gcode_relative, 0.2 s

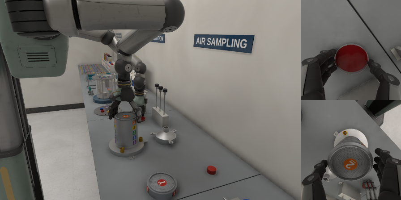R 345 -1 160, 1 0 -100, -69 72 -1, 119, tips 0 -70 145, 23 68 147, 0 68 146, -23 67 147. L 503 286 20, -2 -1 -100, 73 69 -2, 83, tips 0 52 145, 23 -44 147, 0 -49 147, -23 -43 147. Base. Camera 152 -817 527, 34 88 -32, 93 -36 2

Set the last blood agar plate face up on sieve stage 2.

T1 G91 G1 X0.3 Y-1.6 Z14.1 A0.0 B0.0 C0.0 S120.2
T1 M100 (thumb) 0.0 -1.0 -0.1
T1 M100 (ring) 0.0 0.9 0.0
T2 G91 G1 X-0.8 Y-2.6 Z12.5 A0.0 B0.0 C0.0 S67.3
T2 M100 (thumb) 0.0 -6.2 -0.1
T2 M100 (index) 0.0 3.6 0.0
T2 M100 (middle) 0.0 3.5 0.0
T2 M100 (ring) 0.0 1.9 0.0
